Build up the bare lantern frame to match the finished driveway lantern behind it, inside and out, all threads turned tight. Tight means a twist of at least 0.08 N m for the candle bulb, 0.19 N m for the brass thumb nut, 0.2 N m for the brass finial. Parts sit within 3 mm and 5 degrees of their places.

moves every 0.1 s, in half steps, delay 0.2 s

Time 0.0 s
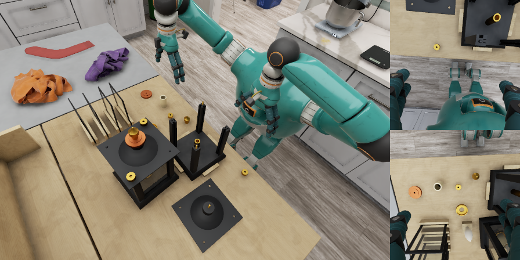C553 R483624416500600500562500422126t500425646i512574647m488574647e488593485 L557624360500600501438499578126t500575645i512426647m488426647e612589315

hold
R500494500 L500496500e494504496
R503482501e492498497 L501484502e484506491
R503468501498500501500e489492494 L501468502498500501500e477498490
R501456502e491480493 L501454502499500503500e478488493
R503444501e496468491 L503444501e481480496
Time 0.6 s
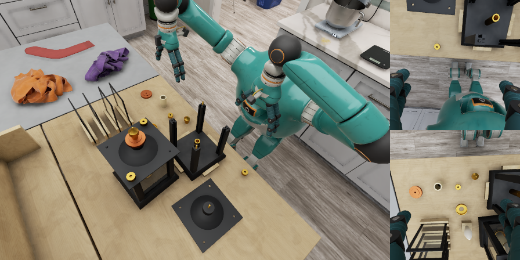C553 R484621416500600500562500422126t500425646i512574647m488574647e488593484 L557621361500600500438499578126t500575645i512426647m488426647e610590314

R503442501501500502500e501462491 L503444501e485472501
R503450501e504460499 L503452501e493468505
R501458502e507460502 L501456502498500501500e498466505
R501458502498500501500e507460502 L501458502e500466506
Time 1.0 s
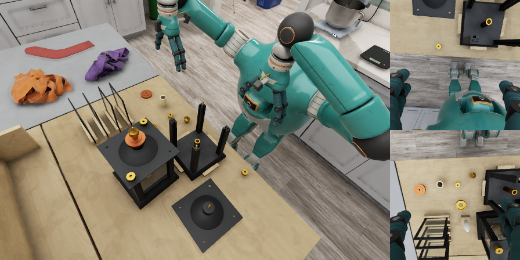C553 R484609416499600499562500422126t500425646i512574647m488574647e487586482 L557610361498600500438499578126t500575645i512426647m488426647e606585314

R503458501e510460503 L501460502e503466507
R503464501e510460503 L503464501e505468507
R500462500e511458502 L503460501e505468509
R500456500e518452502 L500456500e509462514
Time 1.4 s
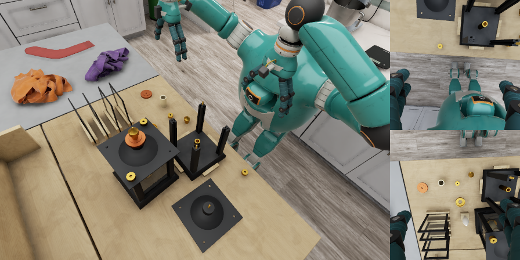C553 R485599417498600498562500422126t500425646i512574647m488574647e489577483 L558600361498600499438499578126t500575645i512426647m488426647e606578315

R498468501e515462501 L497468499e509472512
R497478497502500499500e513472495 L497476497e504482511
R494484496502500499500e515476494 L494482496502500499500e508484514
R493502494503500497500e510488494 L493498494503500497500e508492510
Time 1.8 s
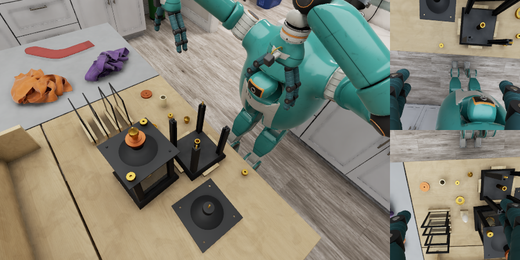C553 R485591417499600499562500422126t500425646i512574647m488574647e492569483 L558592361498600499438499578126t500575645i512426647m488426647e608571318

R494510496e502500495 L494506496
hold
hold
L503494501
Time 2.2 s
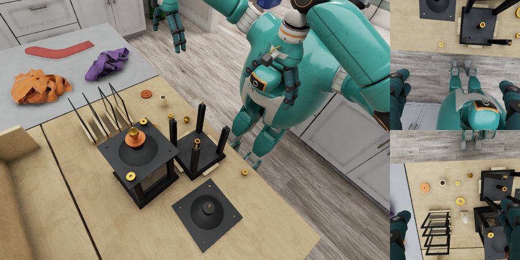C553 R483592416501600501562500422126t500425646i512574647m488574647e493566482 L556592360500600501438499578126t500575645i512426647m488426647e609569320

Rt500501500i500499500m500499500 Lt500498500i500502500m500502500
R499512496500494500500t500510500i500490500m500490500 L500504489500492500500t500490500i500510500m500510500
R491534488500486500500t500512500i500488500m500488500e500502504 L496514472500480500500t500488500i500512500m500512500e526492494
R483566479500476500500t500511500i500489500m500489500e500500506 L491528443500464500500t500489500i500511500m500511500e546484491
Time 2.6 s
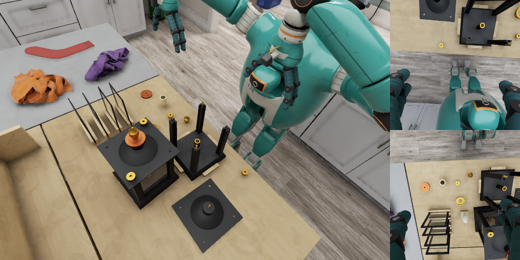C553 R483591416500600500563500422126t500426646i512573647m488573647e493566482 L557592360500600501437499578126t500574646i512427647m488427647e609569320

R479588474498466501500t500508499i500490499m500490499e494514500 L490536423498450501500t500492500i500511500m500511500e557480491
R477608468498460501500t500506500i500489500m500489500e481538490 L488546406500440500500t500494500i500511500m500511500e547494488
R474614465498458501500t500506500i500489500m500489500e478548483 L485548399498436501500t500494500i500511500m500511500
R471618464500456500500t500506500i500490500m500490500e479552478 L482552398498434501500t500494500i500511500m500511500
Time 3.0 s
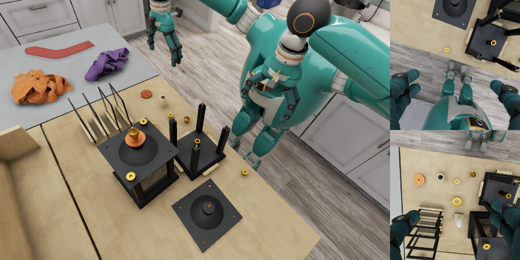C553 R480608411501600500577500437101t500440646i512558647m488558647e492568482 L554599347500600501417500555101t500560646i512442647m488442647e617567318

R471616464499456503500t500507500i500496500m500496500 L482550398498434501500t500493500i500511500m500511500
R472618466499456503500t500508500i500496500m500496500 L484552397500434500500t500493500i500504500m500504500
R473614468498458501500t500502500i500499500m500499500 L485550399499434503500t500492500i500504500m500504500
R473616468500458500500t500507501i500490500m500490500 L487548404498438501500t500491500i500504500m500504500
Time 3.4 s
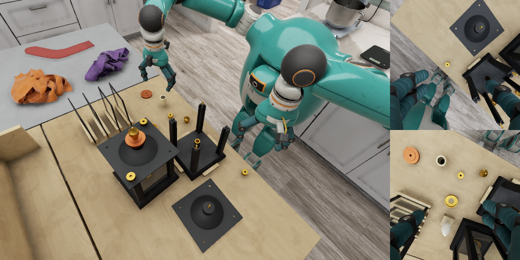C553 R473634403500600500594500465084t500447646i512548647m488548647e488579477 L550610324500600501400500509081t500553646i512455647m488455647e621571315

R474618465500456500500t500501500i500499500m500499500 L487544415498444501500t500502500i500501500m500501500
R474612465498458501500t500502500i500499500m500499500 L488534436498458501500t500492499i500509499m500509499
R475606469499460503500t500501499i500503500m500503500 L494522455498472501500t500498500i500502500m500502500
R483582479499472503500 L497510475498484501500i500501500m500501500
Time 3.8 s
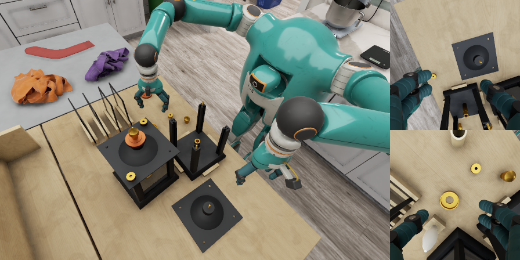C553 R467659396501600500600499497074t500452646i512543647m488543647e485593468 L547620304500600501406500465072t500547646i512458647m488458647e620576313

R491556488498484501500 L498506488498492501500t500498500
R495532493498492501500
R497518499 L500500500500500500500
hold
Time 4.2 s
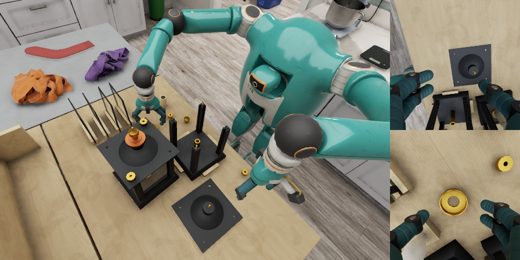C553 R464675392500600500599500515075t500453645i512545647m488545647e485603462 L546623299499600500411499455065t500543646i512460647m488460647e619578312

R500500500
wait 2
R500514500t500505500i500495500m500495500
R497530499500502500500
R498540501t500505500
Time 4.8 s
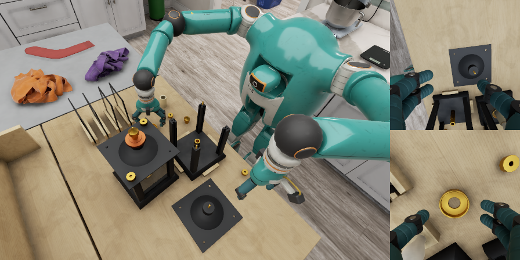C553 R464677391500600500599500515075t500453645i512545647m488545647e485604461 L546623299499600500411500455064t500542646i512460647m488460647e619578312

R498536501t500501500i500499500m500499500
R500526500t500509499i500493499m500493499
R500516500t500503500i500497500m500497500
Rt500509499i500493499m500493499
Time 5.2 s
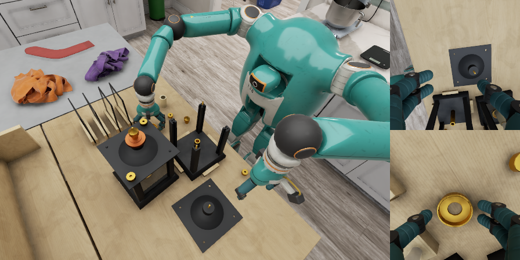C553 R463684391500600500599500514066t500458645i512541647m488541647e486608460 L546623299499600500411500455064t500542646i512460647m488460647e619578312

Rt500498500i500501500m500501500
R498504501500500500500
Rt500496501
Rt500504501i500496501m500496501
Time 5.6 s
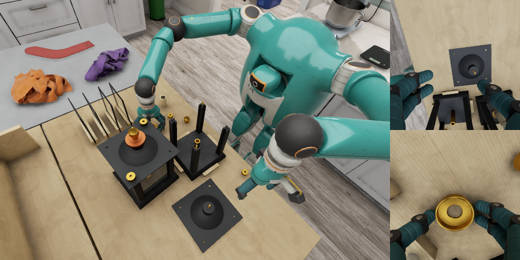C553 R464686391500600500599500514055t500464645i512537646m488537646e486609460 L546623299499600500411499455064t500542646i512460647m488460647e619578312

R500500500t500512501i500488501m500488501
Rt500512500
Rt500503500i500493500m500493500
Rt500504498i500499499m500499499
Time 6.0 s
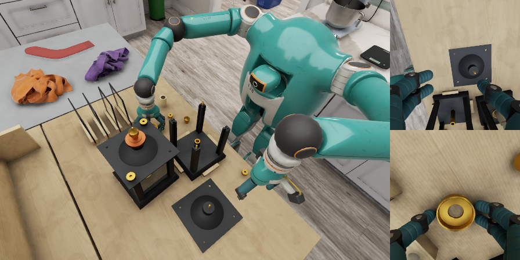C553 R463686391501600500599499514053t500465646i512536647m488535647e486609460 L546623299499600500411500455064t500542646i512460647m488460647e619578312

Rt500509497i500496498m500496498
Rt500512497i500493498m500494498
Rm500493498
Rt500511498i500490499m500490499
R498500501
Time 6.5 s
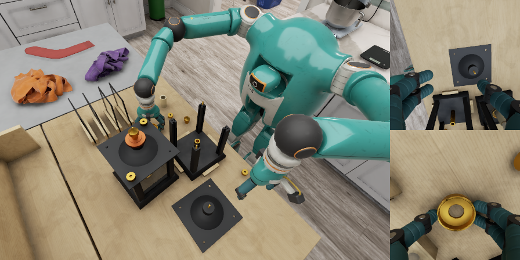C553 R463686391501600500599499514048t500468645i512534646m488533646e486609460 L546623299499600500411499455064t500542646i512460647m488460647e619578312

R498494501
R498486501
R504470499
R509452495500498500500
R523428487500494500500
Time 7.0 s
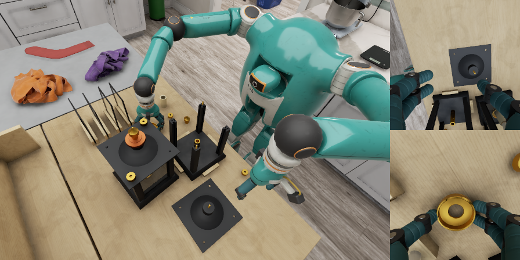C553 R463684391500600500599500514048t500468645i512533647m488533647e486609460 L546623299499600500411500455064t500542646i512460647m488460647e619578312

R535408480500490500500
R542396475500488500500
R544390475500486500500
R546388474499486498500
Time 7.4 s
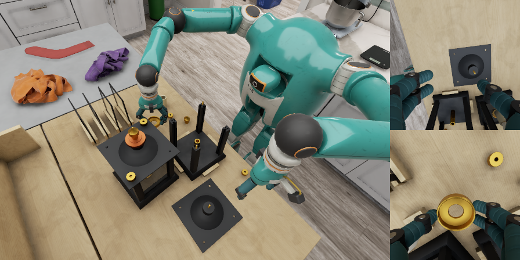C553 R469667388500600500598500520048t500468645i512533647m488533647e486601461 L546623299499600500411499455064t500542646i512460647m488460647e619578312

R548388473500486500500
R553394471502486499500
R560400466502484499500
R572416458500480500500
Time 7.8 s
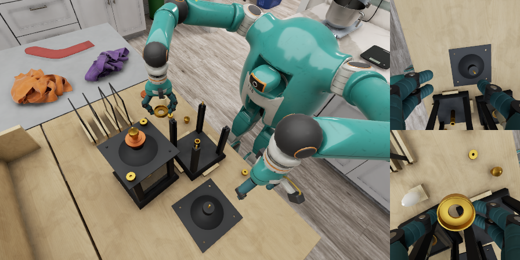C553 R479643383500600499595501530048t500468645i512533647m488533647e488590458 L546623299499600500411500455064t500542646i512460647m488460647e619578312

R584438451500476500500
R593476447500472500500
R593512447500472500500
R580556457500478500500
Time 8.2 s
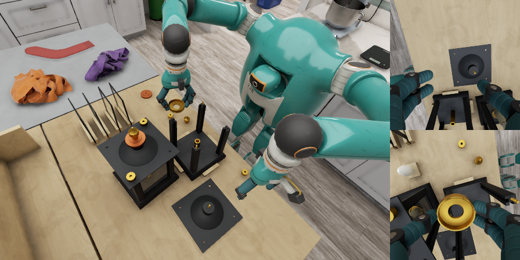C553 R495627373500600500589501545048t500468645i512533647m488533647e493581448 L546623299499600500411500455064t500542646i512460647m488460647e619578312

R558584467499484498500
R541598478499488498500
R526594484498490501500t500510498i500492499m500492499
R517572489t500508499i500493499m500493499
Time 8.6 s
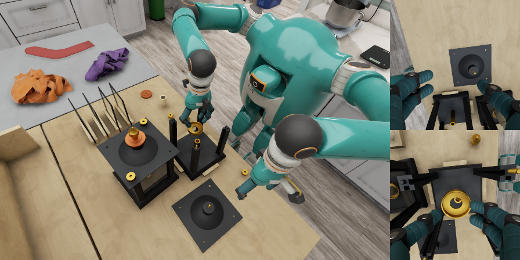C553 R511640364500600500581500558034t500475644i512527646m488527646e497585438 L546623299499600500411500455064t500542646i512460647m488460647e619578312

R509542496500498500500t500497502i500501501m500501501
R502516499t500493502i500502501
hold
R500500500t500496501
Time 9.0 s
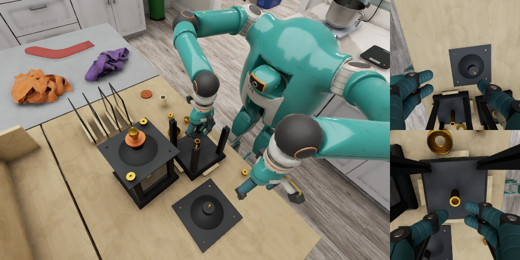C553 R514654362500600500579501561025t500480644i512522646m488522646e497593435 L546623299499600500411499455064t500542646i512460647m488460647e619578312

hold
Rt500498500i500502500m500501500
R491488499t500490500i500510500m500510500
R480470499500498500500t500482500i500518500m500518500
R464444496500496500500t500481500i500519500m500519500
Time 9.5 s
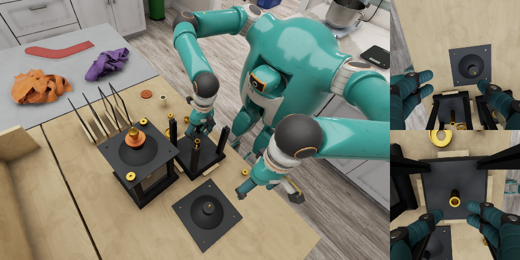C553 R514654362500600499579501561033t500474645i512525646m488525646e497593435 L546623299499600500411499455064t500542646i512460647m488460647e619578312

R447422497500496500500
R437416498500494500500m500507500
R437422503500492500500
R435446516500492500500
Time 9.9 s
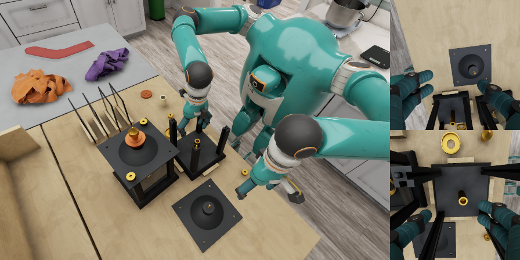C553 R506643362500600499578501563070t500455645i512543646m488543647e498588436 L546623299499600500411499455064t500542646i512460647m488460647e619578312

R434472536500490500500
R442496554500490500500
R458514563500490500500
R475538557500492500500
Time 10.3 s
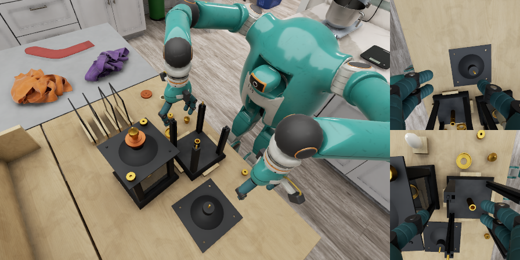C553 R493630366500600499573500568075t500453645i512545646m488545647e497584440 L546623299499600500411499455064t500542646i512460647m488460647e619578312

R489562543
R495576532503498501500
R499580524502498499500
R500586522500498500500
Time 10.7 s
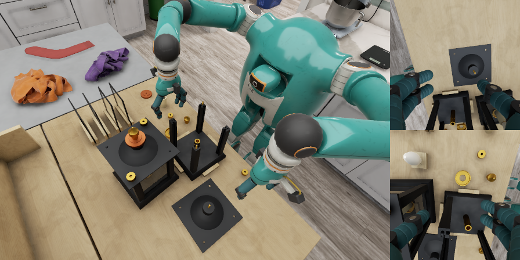C553 R486638378500600499569501572075t500453645i512545646m488545647e490587452 L546623300499600500411499455064t500542646i512460647m488460647e619578312

R498590522500498500500
R500594523500498500500
R500600523500498500500
R501586519500498500500
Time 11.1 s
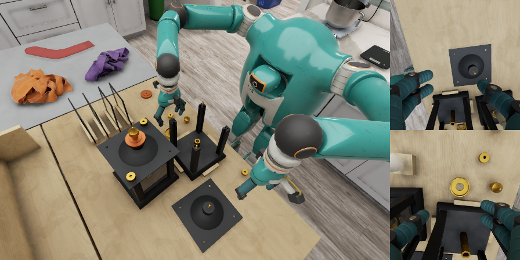C553 R486657383500600500568500573075t500453645i512545646m488545647e487596457 L546623299499600500411499455064t500542646i512460647m488460647e619578312

R500562511
R499534503
R501518502
R500508500
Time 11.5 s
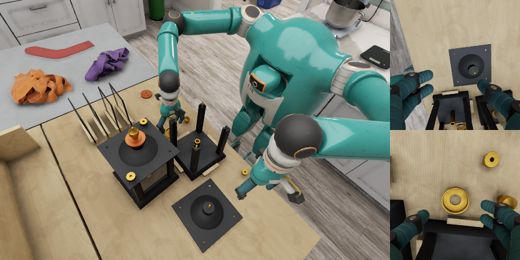C553 R486674387500600500567500574075t500453645i512545646m488545647e486605460 L546623299499600500411499455064t500542646i512460647m488460647e619578312

hold
hold
R500502500t500501500i500499500m500499500 L500500500
R500514500t500505500i500495500m500495500
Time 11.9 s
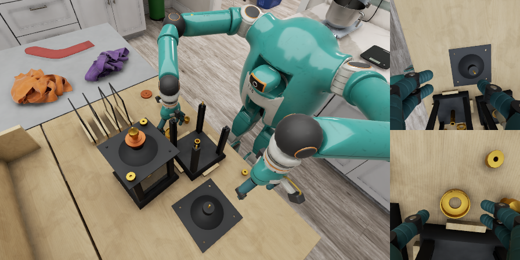C553 R486677387500600500567500574075t500453645i512545646m488545647e486606460 L546623299499600500411499455064t500542646i512460647m488460647e619578312

R500528500
R500536500t500505500i500495500m500495500
R501536502t500502500i500498500m500499500
R501526502t500506500i500496500m500496500
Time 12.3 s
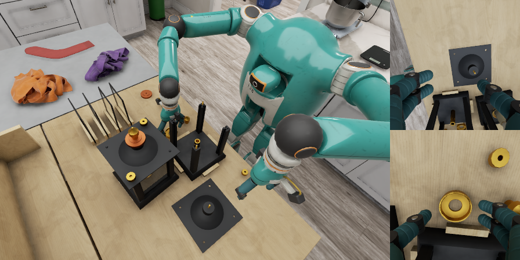C553 R486681387500600500567500574067t500457645i512541646m488541647e486608460 L546623299499600500411500455064t500542646i512460647m488460647e619578312

R500516500t500502500i500498500m500498500
Rt500506500i500495500m500495500
R500504500t500499500i500500501m500499500
Ri500501500
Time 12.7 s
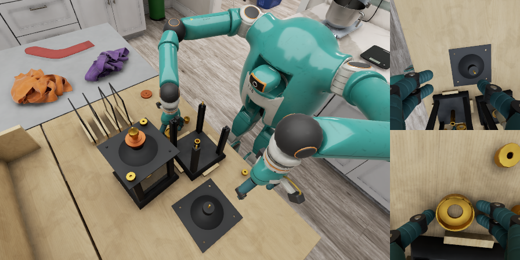C553 R486686387500600500567500574060t500461645i512538646m488539647e486611459 L546623299499600500411499455064t500542646i512460647m488460647e619578312

hold
Rt500505500i500496500m500496500
R500502500t500512500i500488500m500488500
R500500500t500512500
Rt500499500i500490500m500488500
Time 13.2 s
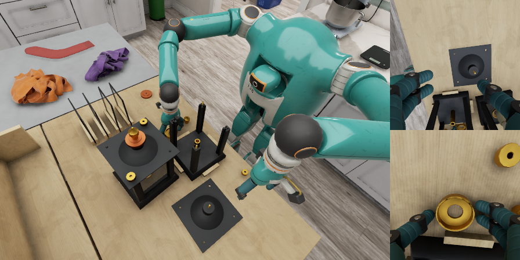C553 R486686387501600500567500574060t500461645i512537646m488539646e486611459 L546623299499600500411500455064t500542646i512460647m488460647e619578312

Rt500503499i500498499m500501499
Rt500509498i500496499m500499499
Rt500516497i500495499m500498499
Rt500514497i500493499m500495499
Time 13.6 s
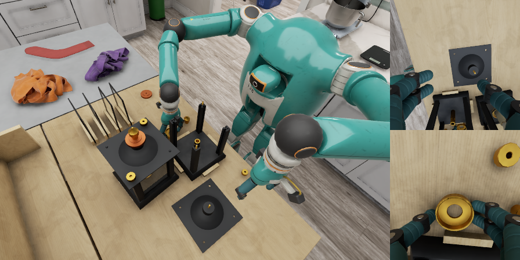C553 R486686387500600500567500574050t500464646i512532647m488532647e486611459 L546623299499600500411500455064t500542646i512460647m488460647e619578312

Ri500490498m500492499
hold
R500494500
R500486500
R500468500
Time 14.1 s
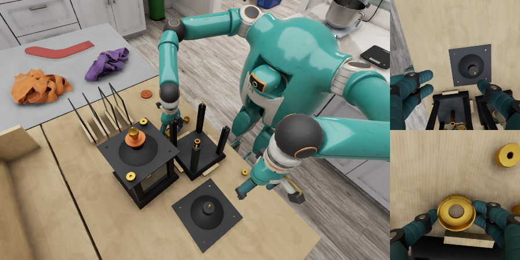C553 R486686387500600500567500574048t500468645i512533647m488533646e486611459 L546623299499600500411499455064t500542646i512460647m488460647e619578312

R502452499
R506422493e500454500
R511398489500502500500e503442497
R514384486e506440493
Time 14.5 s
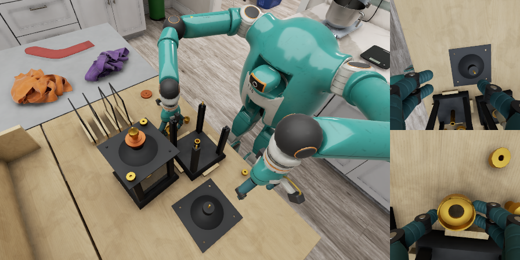C553 R486680387500600500567500574048t500468645i512533647m488533646e486608460 L546623299499600500411499455064t500542646i512460647m488460647e619578312

R516384485500502500500e507442491
R516390485500504500500
R516394485
R519400482502504499500
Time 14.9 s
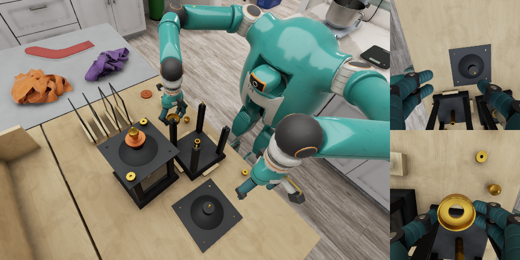C553 R489656384500600499568501573048t500468645i512533647m488533646e487595459 L546623299499600500411499455064t500542646i512460647m488460647e619578313

R526408477502504499500
R538424466500506500500
R550442457500508500500
R555472453500510500500
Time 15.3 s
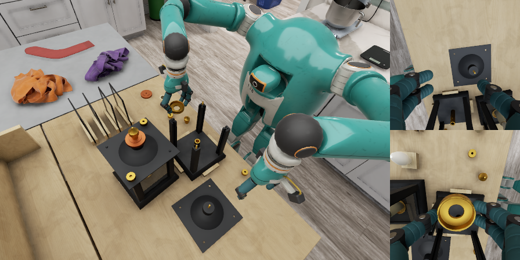C553 R493635381500600500570500571048t500468645i512533647m488533646e490585454 L546623299499600500411499455064t500542646i512460647m488460647e619578312

R555498453500510500500
R548524458500510500500
R540544465500508500500
R529564474
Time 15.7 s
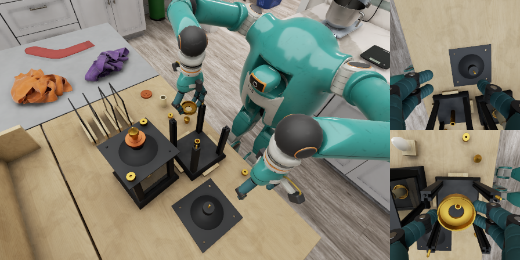C553 R504627371500600500575500566048t500468645i512533647m488533646e496581444 L546623299499600500411500455064t500542646i512460647m488460647e619578312

R521576483499504498500
R517584487
R513582489498502501500
R510566492
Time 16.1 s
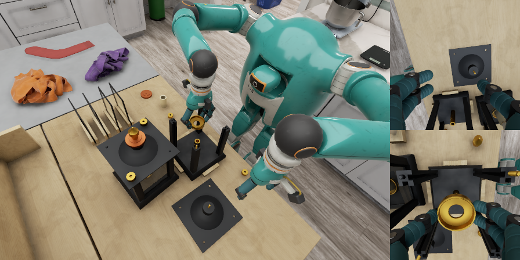C553 R511640365500600500578500562048t500468645i512533647m488533646e497587438 L546623299499600500411500455064t500542646i512460647m488460647e619578312

R507544495
R504524499
R500510500
R500504500
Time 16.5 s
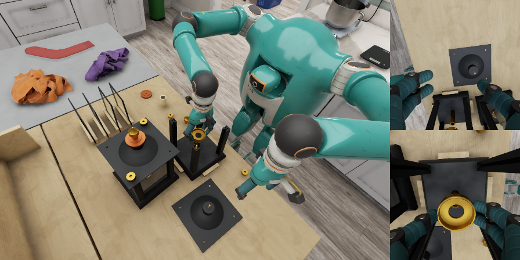C553 R513655363500600500579500562048t500468645i512533647m488533646e497594436 L546623299499600500411499455064t500542646i512460647m488460647e619578312

hold
hold
hold
R497512499502500499500
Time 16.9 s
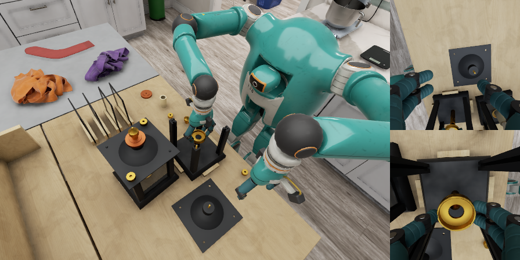C553 R514656363500600499579500562048t500468645i512533647m488533646e497595435 L546623299499600500411499455064t500542646i512460647m488460647e619578312

R497526499
R497528499502500499500
R497520499
R500518500
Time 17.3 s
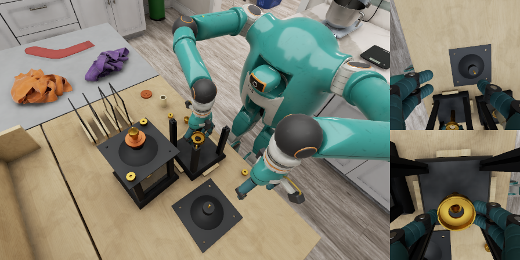C553 R513660363500600501579499562048t500468645i512533647m488533646e497596435 L546623299499600500411500455064t500542646i512460647m488460647e619578312

R500520500
R500530500
R500540500
R500546500
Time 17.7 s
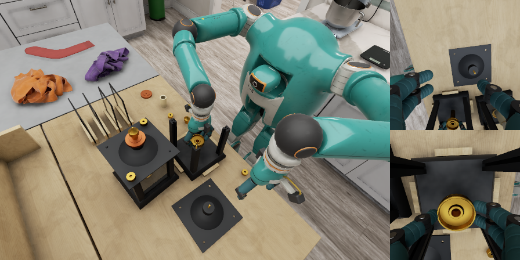C553 R513664362500600501579499562048t500468645i512533647m488533646e497599434 L546623299499600500411499455064t500542646i512460647m488460647e619578312

R500546500
R500542500
R500532500
R500520500
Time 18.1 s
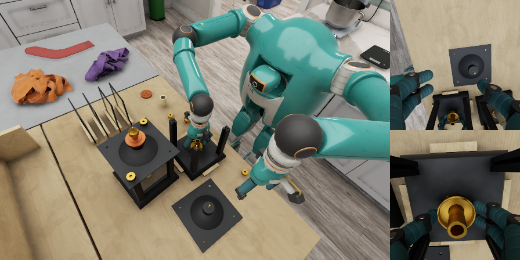C553 R513674362500600501579499562048t500468645i512533647m488533646e497604434 L546623299499600500411500455064t500542646i512460647m488460647e619578312

R500510500
hold
hold
hold
